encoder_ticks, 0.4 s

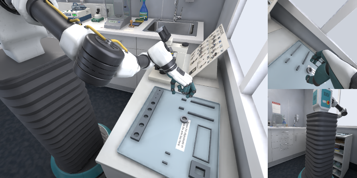R joints -28 70 102 21 -75 104, 310 -624 943, -4 -9 -100, 21 -98 8, 48, tips 15 15 124, 24 78 125, 6 78 125, -10 41 66, -21 39 60. Torso joints 448. Base. Camera -202 -741 1382, 60 47 -65, 59 -81 -3
1728,2846,3203,2291,1196,3232,48,15,15,124,24,78,125,6,78,125,-10,41,66,-21,39,60,448,0,0,2048

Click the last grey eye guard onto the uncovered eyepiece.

1792,2732,3022,2280,1281,3196,48,15,15,124,24,78,125,6,79,125,-10,40,65,-21,39,60,448,0,0,2048
